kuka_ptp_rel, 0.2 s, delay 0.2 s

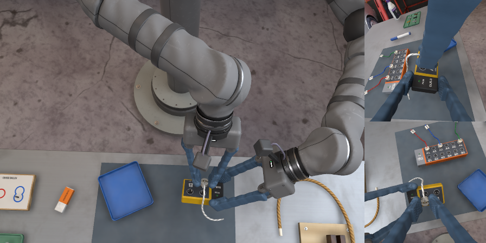R joints 94 -17 -93 46 -134 91 -146, 672 185 165, 45 4 -89, 9 -100 0, 15. L joints 56 46 -49 76 -94 72 -106, 686 220 119, 35 -74 -58, -90 -8 -44, 48. Camera 810 166 843, -35 -7 -93, -19 98 0

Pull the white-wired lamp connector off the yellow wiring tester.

R: PTP_REL {A1 -0.34, A2 4.80, A3 1.33, A4 1.65, A5 2.00, A6 4.61, A7 -5.01}
R: GRIP(0.4)
L: PTP_REL {A1 0.88, A2 -1.93, A3 -1.59, A4 -5.56, A5 0.03, A6 2.70, A7 2.21}
L: GRIP(38.6)
